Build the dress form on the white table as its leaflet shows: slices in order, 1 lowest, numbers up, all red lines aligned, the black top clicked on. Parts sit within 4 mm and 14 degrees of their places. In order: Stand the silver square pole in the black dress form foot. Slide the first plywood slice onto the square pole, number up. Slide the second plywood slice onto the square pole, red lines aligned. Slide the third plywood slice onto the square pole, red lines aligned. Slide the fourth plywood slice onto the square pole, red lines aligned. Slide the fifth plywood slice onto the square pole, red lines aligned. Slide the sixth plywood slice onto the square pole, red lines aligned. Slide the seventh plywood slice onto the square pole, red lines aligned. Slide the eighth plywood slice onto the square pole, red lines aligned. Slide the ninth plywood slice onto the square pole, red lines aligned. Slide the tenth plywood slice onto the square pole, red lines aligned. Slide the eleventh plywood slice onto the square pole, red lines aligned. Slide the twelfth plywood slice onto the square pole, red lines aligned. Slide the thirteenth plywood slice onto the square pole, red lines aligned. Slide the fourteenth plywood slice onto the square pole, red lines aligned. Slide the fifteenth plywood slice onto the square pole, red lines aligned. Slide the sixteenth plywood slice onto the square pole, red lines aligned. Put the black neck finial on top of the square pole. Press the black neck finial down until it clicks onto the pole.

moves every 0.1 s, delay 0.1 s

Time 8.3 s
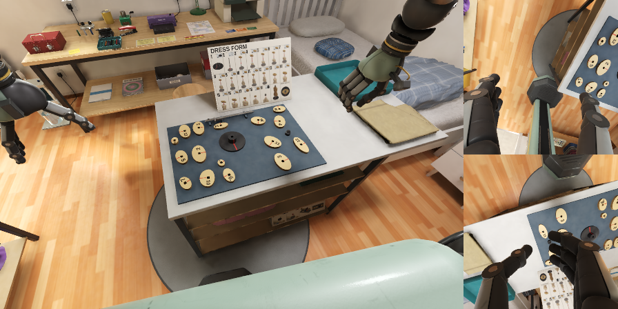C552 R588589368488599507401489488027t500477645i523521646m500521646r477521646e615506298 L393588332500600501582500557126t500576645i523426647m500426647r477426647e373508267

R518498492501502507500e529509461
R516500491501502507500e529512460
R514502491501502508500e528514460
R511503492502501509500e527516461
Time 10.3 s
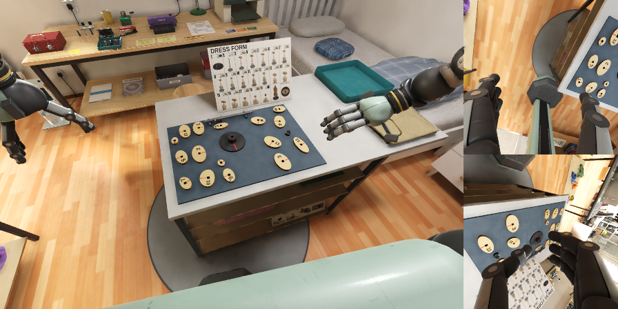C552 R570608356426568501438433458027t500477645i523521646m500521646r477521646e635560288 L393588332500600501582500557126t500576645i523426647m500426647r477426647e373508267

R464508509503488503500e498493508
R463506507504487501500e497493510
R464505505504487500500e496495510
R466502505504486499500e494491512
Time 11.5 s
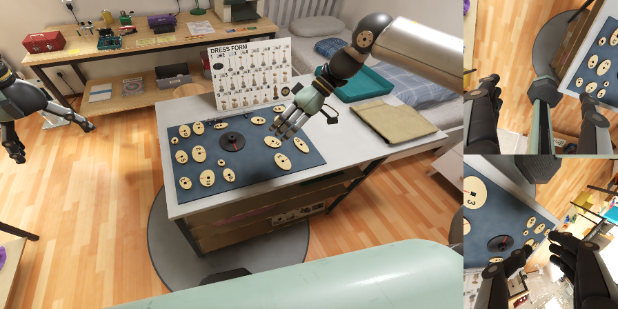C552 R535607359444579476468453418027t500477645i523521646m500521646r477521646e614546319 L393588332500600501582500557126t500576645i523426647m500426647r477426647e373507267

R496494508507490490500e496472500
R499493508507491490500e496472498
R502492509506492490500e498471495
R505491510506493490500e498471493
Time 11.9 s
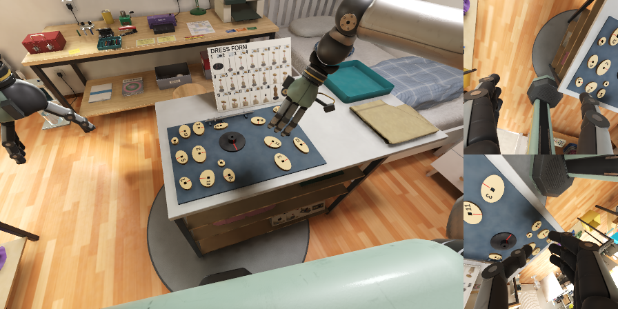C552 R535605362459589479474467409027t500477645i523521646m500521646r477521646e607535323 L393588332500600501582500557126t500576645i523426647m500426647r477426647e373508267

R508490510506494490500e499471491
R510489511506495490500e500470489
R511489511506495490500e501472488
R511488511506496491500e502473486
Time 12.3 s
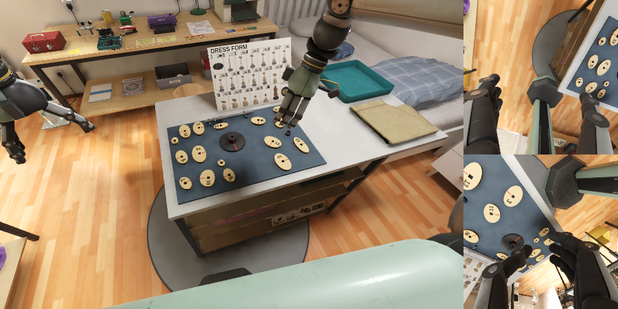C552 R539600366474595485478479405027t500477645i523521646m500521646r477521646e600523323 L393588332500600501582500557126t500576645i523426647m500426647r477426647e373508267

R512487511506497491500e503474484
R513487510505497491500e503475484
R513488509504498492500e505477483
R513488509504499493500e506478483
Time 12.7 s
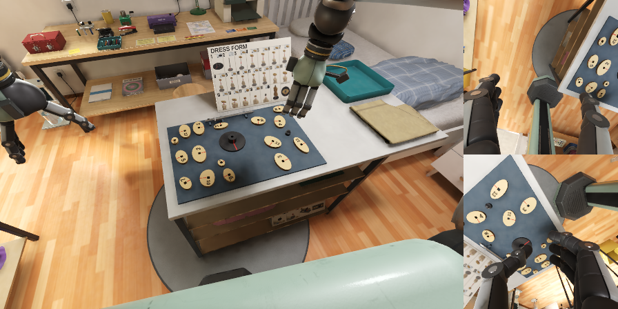C552 R545594369487599492480489403027t500477645i523521646m500521646r477521646e596513321 L393588332500600501582500557126t500576645i523426647m500426647r477426647e373507267

R512489508504499493500e507480482
R511489507504499494500e507481482
R510490507503499495500e508483482
R508491506502500496500e509486484
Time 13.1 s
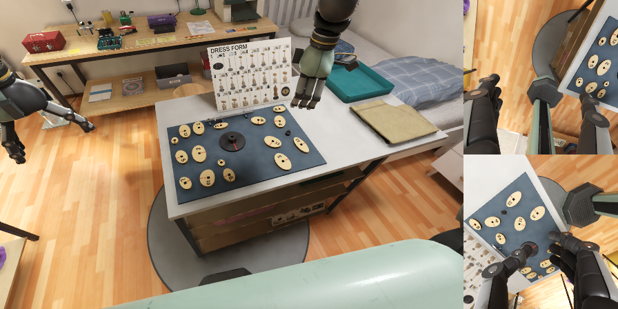C552 R550588372495600498481497402027t500477645i523521646m500521646r477521646e593507319 L393588332500600501582500557126t500576645i523426647m500426647r477426647e373507267

R507493505502500496500e510488484
R506495505e511489484
R504497504501500498500
R502499503
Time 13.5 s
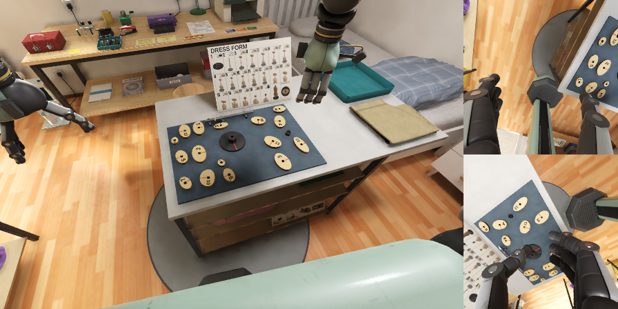C552 R553586373499600500481500402027t500477645i523521646m500521646r477521646e592504318 L393588332500600501582500557126t500576645i523426647m500426647r477426647e373507267

hold
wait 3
R500501503
R500502504
R500502504
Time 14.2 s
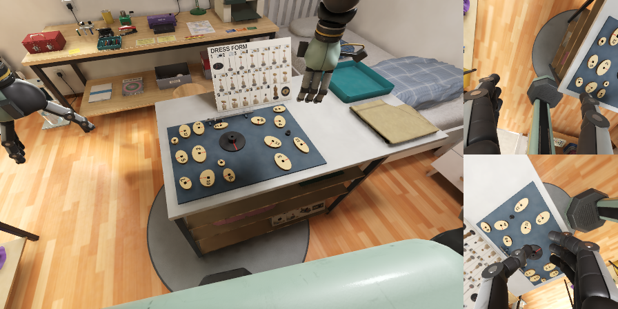C552 R553586373500600500481500402027t500477645i523521646m500521646r477521646e592504318 L393587332500600501582500557126t500576645i523426647m500426647r477426647e373507267

hold
hold
hold
B501497506
B504490518
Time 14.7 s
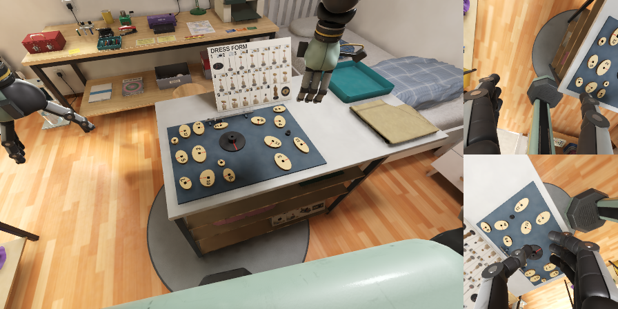C552 R553586374500600500481500402027t500477645i523521646m500521646r477521646e591504318 L393588332500600501582500557126t500576645i523426647m500426647r477426647e374507266

B508481534
B511473547
B513467558
B516463566
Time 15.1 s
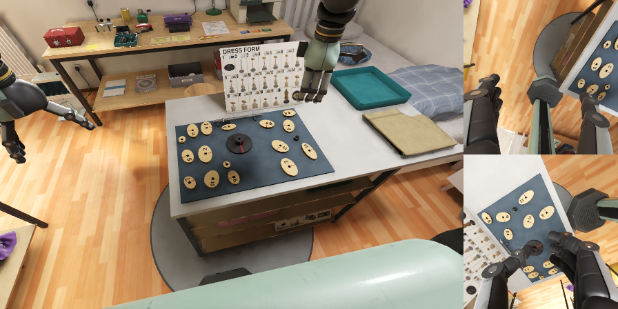C552 R553586374500600501481501402027t500477645i523521646m500521646r477521646e592504319 L393588333500600501582499557126t500576645i523426647m500426647r477426647e375507268

B517460571
B518460573
B516463569
B515465564
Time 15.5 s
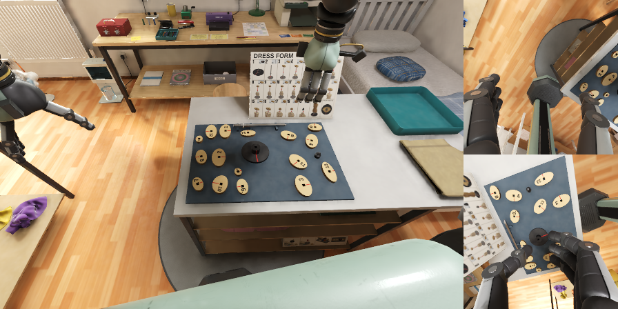C552 R553586374500600500481500402027t500477645i523521646m500521646r477521646e590504321 L393587332500600501582500557126t500576645i523426647m500426647r477426647e374507265

B513469556
B510476542
B506484528
B503493513
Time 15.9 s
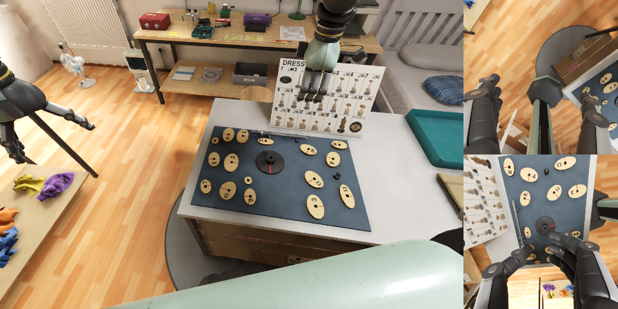C552 R553586373500600500481500402027t500477645i523521646m500521646r477521646e591504318 L393587332500600501582500557126t500576645i523426647m500426647r477426647e373507266

hold
hold
hold
hold
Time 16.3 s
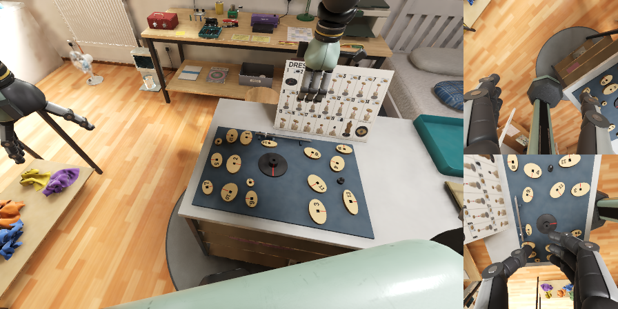C552 R553586373500600501481501402027t500477645i523521646m500521646r477521646e592504318 L393588332500600501582499557126t500576645i523426647m500426647r477426647e374507267

hold
R502518510500500500500
R502535517
R503547523
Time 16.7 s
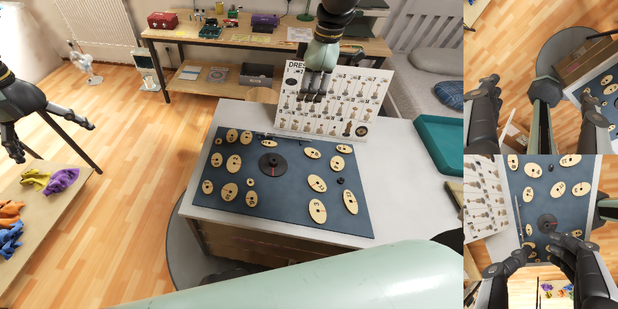C552 R553591376500600501481501402027t500477645i523521646m500521646r477521646e591508321 L393587332500600501582500557126t500576645i523426647m500426647r477426647e373507267

R504550525 L499502503
R504553526e510526510
R504554526500499500500e510532511
R505554525e509534510
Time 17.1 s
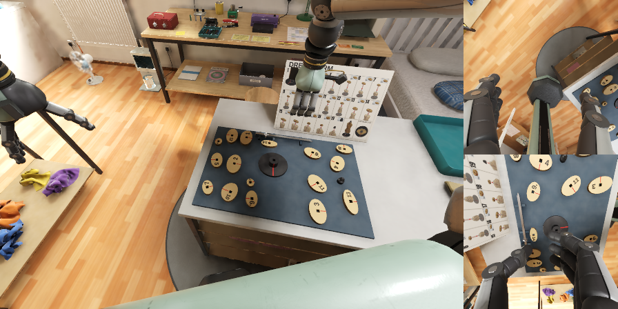C552 R555609384500600500481500402027t500477645i523521646m500521646r477521646e589518328 L393588332500600501582500557126t500576645i523426647m500426647r477426647e373508267

R505555526500500500500e507535509
R504554527e502531508
R504555526e500532507
R504552525e500531505
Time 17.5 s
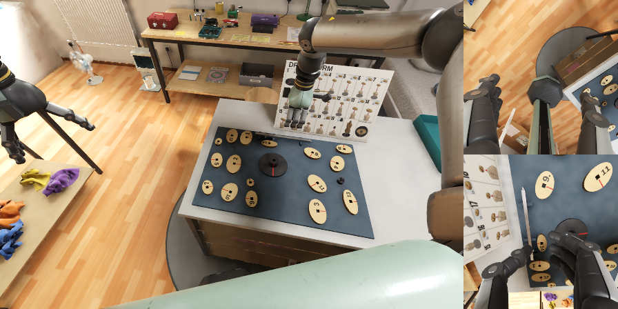C552 R556635395500600500482500402027t500477645i523521646m500521646r477521646e581541338 L393588332500600501582500557126t500576645i523426647m500426647r477426647e373508267

R505547524e499527504
R504538520e500521501
R503527515e506511498
R502515509
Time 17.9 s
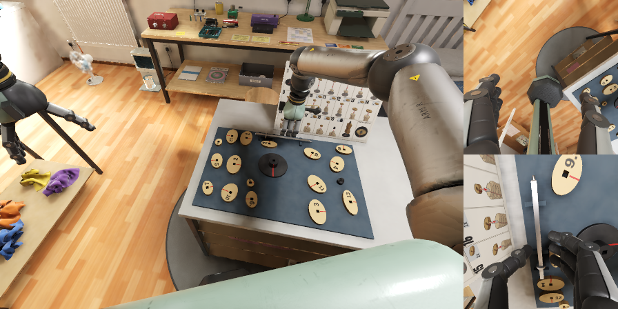C552 R558652402500600500482500402027t500477645i523521646m500521646r477521646e573553340 L393588332500600501582500557126t500576645i523426647m500426647r477426647e373508266

hold
hold
hold
hold
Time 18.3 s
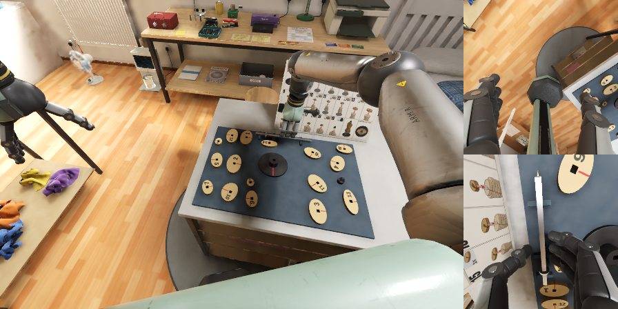C552 R558654404500600501482501402027t500477645i523521646m500521646r477521646e571555341 L393587332500600501582500557126t500576645i523426647m500426647r477426647e373507266

hold
R500504504
hold
hold
hold
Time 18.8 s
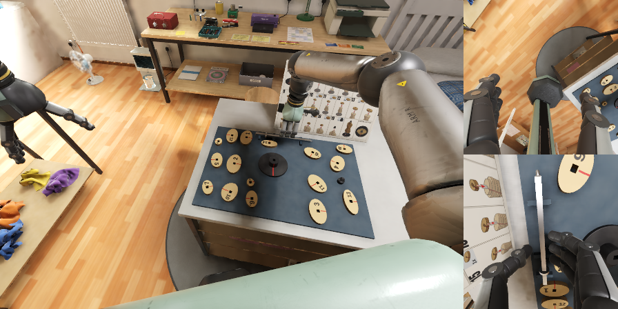C552 R558654403500600501482501402027t500477645i523521646m500521646r477521646e571555341 L393588332500600501582500557126t500576645i523426647m500426647r477426647e373507266

R502511503t500503500i500498500m500497500r500497500
R504517502499501500500t500505500i500496500m500496500r500496500
R504519502m500495500r500495500
R503517503499501501500t500505500i500496500m500495500r500495500
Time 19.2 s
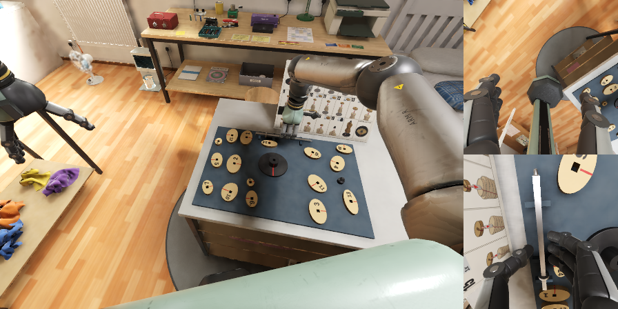C552 R559659403500600500481500402020t500480645i523518646m500518646r477518646e571558341 L393588332500600501582500557126t500576645i523426647m500426647r477426647e373507266

R503514504t500505500i500496500m500495500r500495500
R502512504499501500500t500505500i500496500m500495500r500495500
R501511504t500505500i500496500m500495500r500495500
R501508504t500505500i500496500m500495500r500495500
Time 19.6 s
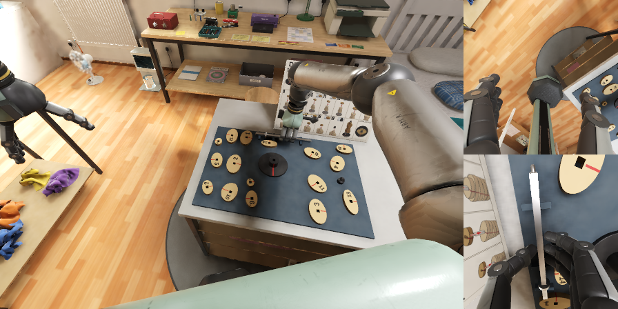C552 R559662402499600500480499402010t500485645i523514646m500513646r477513646e571561341 L393588332500600501582500557126t500576645i523426647m500426647r477426647e373507266

Rt500505500i500496500m500495500r500495500
Rt500499500i500496501m500501500r500501500
R502505505i500499500m500501499
Rt500511495i500496498m500494497r500494497
Rt500521490i500492496m500488496r500488496
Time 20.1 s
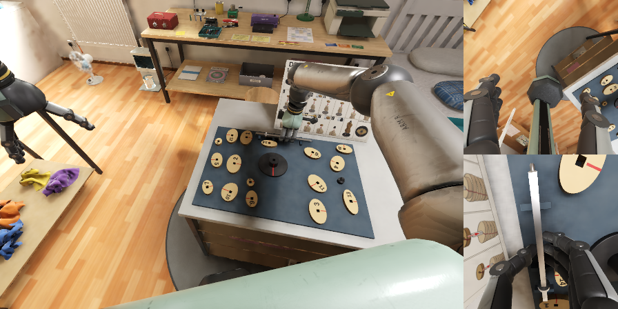C552 R559663403499600500480500402008t500486645i523511647m500512646r477512647e570561341 L393588332500600501582500557126t500576645i523426647m500426647r477426647e373507267

Rt500527485i500488494m500485494r500484494
Rt500525486
R501501504
R500485501500502501500i500487495m500485494
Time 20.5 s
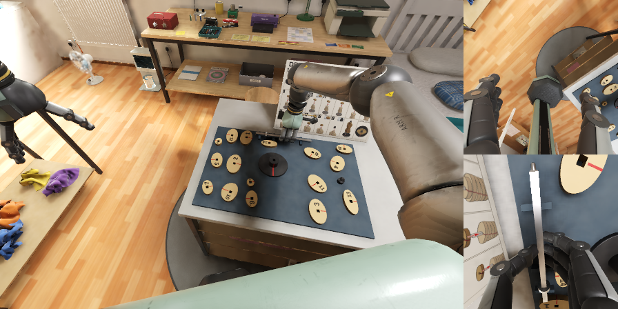C552 R559663403499600500480500402004t500489644i523510646m500510646r477510647e570561341 L393588332500600501582500557126t500576645i523426647m500426647r477426647e373507267

R500468499500506503500t500524487
R501462498500514507500
R501468497500522511500
R502474498499527513500
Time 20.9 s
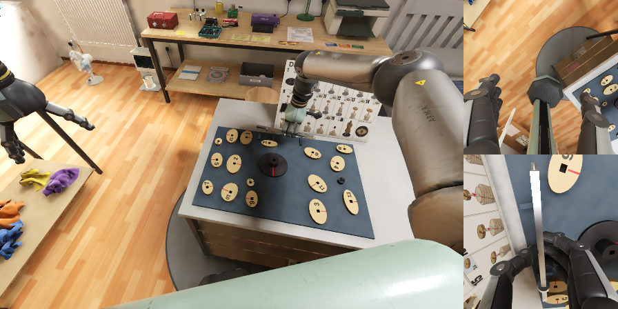C552 R559650401492600501466499406004t500489644i523510646m500510647r477510647e585552337 L393588332500600501582499557126t500576645i523426647m500426647r477426647e373507266

R501480499497528514500
R501484500496527515500
R500485499495527516500
R500485499494526516500
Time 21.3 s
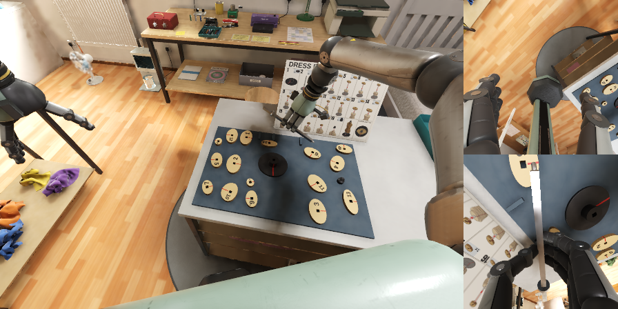C552 R559640399472596506432485428004t500489644i523510646m500510647r477510647e598552331 L393588332500600501582500557126t500576645i523426647m500426647r477426647e373507267

R500484499493526516500
R500485498491525516500
R500485497489525516500
R499485497488524516500
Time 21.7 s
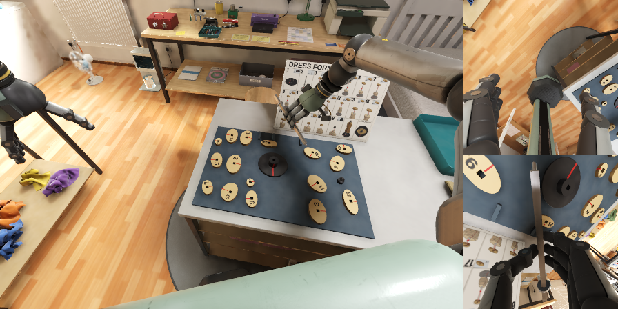C552 R558632397453588510417460461004t500489644i523511646m500510647r477510647e609555324 L393587332500600501582500557126t500576645i523426647m500426647r477426647e373507267

R499485497488524517500e536501468
R499486497487522517500
R498486496486521517500
R497487494484521518500
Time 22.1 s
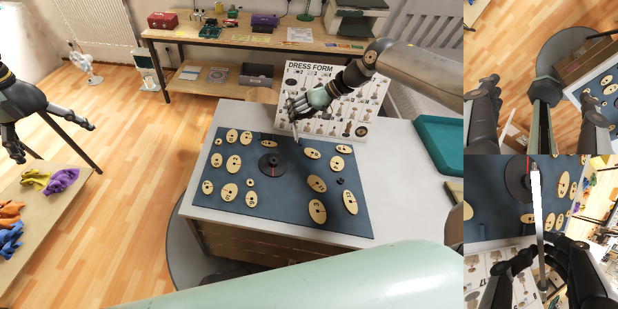C552 R557625395437577513423436500004t500489644i523511646m500510647r477510647e617558317 L393588332500600501582500557126t500576645i523426647m500426647r477426647e373508267

R497487494483520518500
R496487493482519518500
R495488492482517518500
R495490491481517519500i500487493m500485493
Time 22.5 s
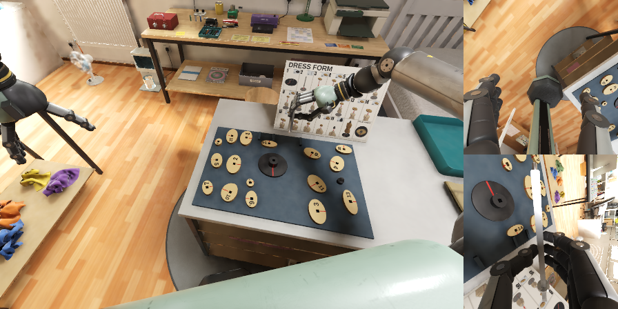C552 R555618391423562517447424537004t500489644i523511646m500510647r477510647e623562309 L393588332500600501582500557126t500576645i523426647m500426647r477426647e373508267

R494492490480516519500
R493493488479514519500
R493495487478512519500
R492498487478511520500
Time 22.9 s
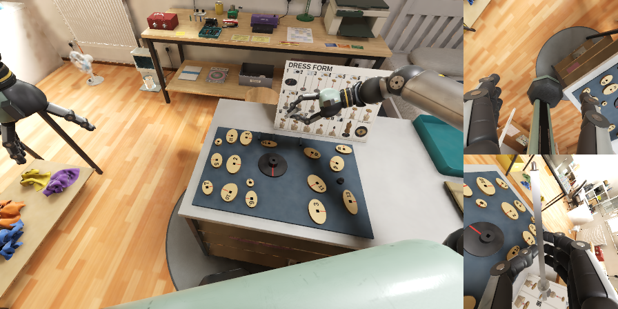C552 R552613385412544519479430568004t500489644i523510646m500510646r477510647e629565300 L393588332500600501582500557126t500576645i523426647m500426647r477426647e373508267

R491500487477511520500t500523488i500487494r500485493
R491502486477509520500
R491503486477508519500
R490507486476506519500
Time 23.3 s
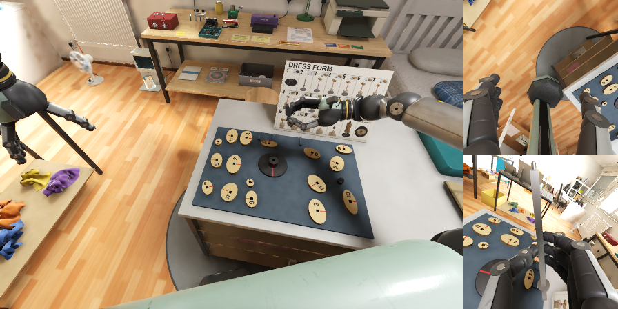C552 R548612378405524520508456589004t500488644i523510646m500510646r477510647e632569293 L393588332500600501582500557126t500576645i523426647m500426647r477426647e373508267

R490511485476505519500e509499481
R490522484477504519500e505506486
R492529486481502516500e502512489
R494530491488501510500e501511491
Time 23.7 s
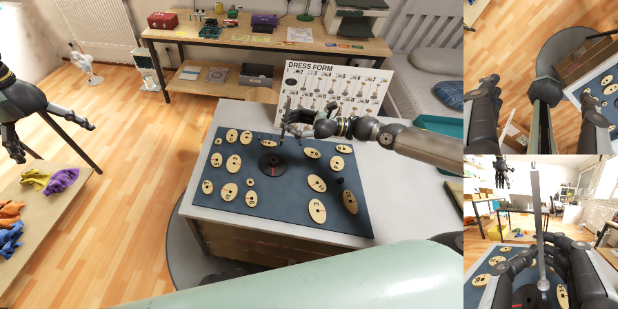C552 R544617371402505521521492597004t500488644i523510646m500510646r477510647e631576291 L393588332500600501582500557126t500576645i523426647m500426647r477426647e373508267

R496526497495501504500e501505494
R498516501499500501500
R499507502
R499503502500500500500
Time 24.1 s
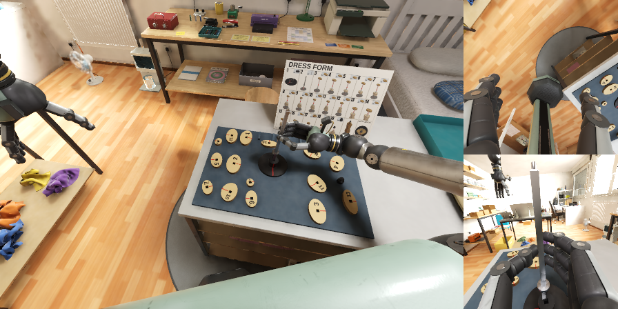C552 R543625369402500522522501598004t500488644i523510646m500510646r477510647e629580292 L393588332500600501582500557126t500576645i523426647m500426647r477426647e373507267

hold
R500502501
R500501501501499499500
R500501501502499497500
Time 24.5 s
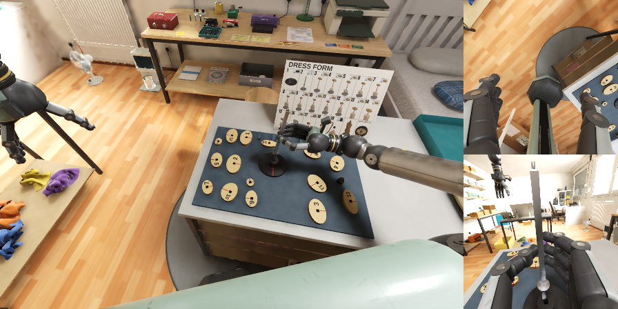C552 R543625369402500522522501598004t500488644i523510646m500510646r477510647e629580292 L393588332500600501582500557126t500576645i523426647m500426647r477426647e373508267

R500502502
R499504502
R499505502
R500507501
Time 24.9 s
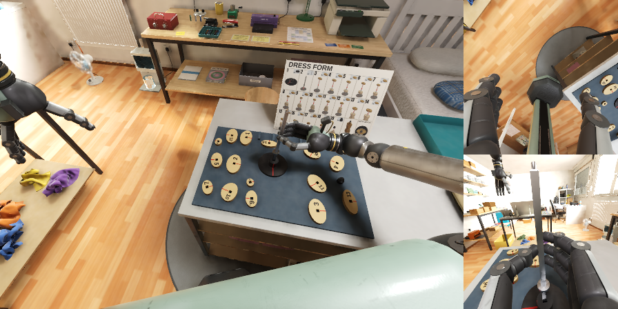C552 R543625369402502521521499598004t500488644i523510646m500510646r477510647e630579292 L393588332500600501582500557126t500576645i523426647m500426647r477426647e373508267

R500508501
R500508502
R500507502
R500507501
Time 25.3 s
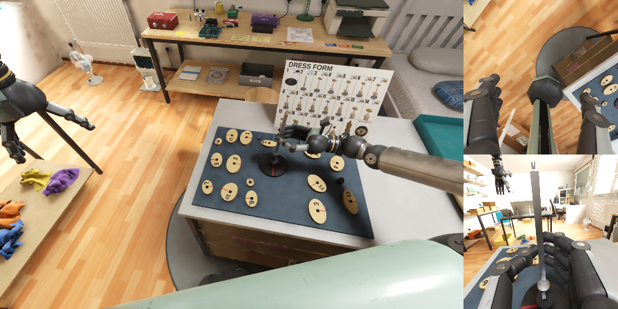C552 R543627369402502521521499598004t500488644i523510646m500510646r477510647e629580292 L393588332500600501582500557126t500576645i523426647m500426647r477426647e373508267

R499508501
R499508502
R500508502
R500507502
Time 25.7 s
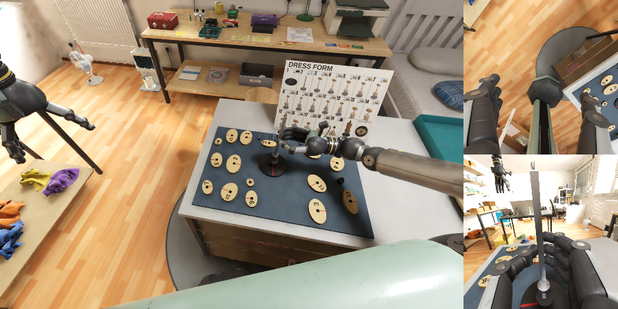C552 R543630369402502521521499598004t500488644i523510646m500510646r477510647e628582293 L393588332500600501582500557126t500576645i523426647m500426647r477426647e373508267

R500507502
R500507501t500522489i500487495m500484493
hold
R499503502
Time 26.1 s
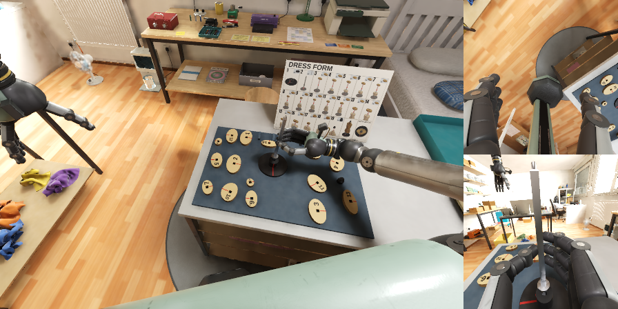C552 R543632369402502521521499598004t500488644i523510646m500510646r477510647e628583293 L393588332500600501582500557126t500576645i523426647m500426647r477426647e373508267

hold
hold
Rt500519491i500493497m500485493r500490495
Rt500512497i500502501m500495499r500499500
Rt500486506i500535507m500520505r500527506
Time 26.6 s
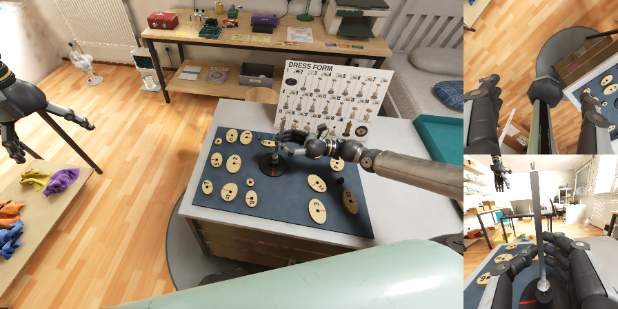C552 R543632369402502521521499598004t500488645i523511647m500510647r477511647e628583293 L393588332500600501582500557126t500576645i523426647m500426647r477426647e373508267

Rt500456506i500573495m500538505r500564500
Rt500442501i500579483m500558498r500582484
Rt500453497i500557478m500546496r500564477
Rt500471494m500528494
